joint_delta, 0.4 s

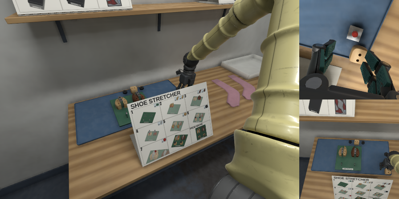R joints 151 37 -17 102 -33 -42 -3, 630 -615 97, 0 1 -100, -10 -100 0, 70. Torso joints 579. Base. Head -31 39. Camera 124 -45 639, 66 -40 -63, -51 -86 0

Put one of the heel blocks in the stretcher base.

R500528476491481509482500 B500500500
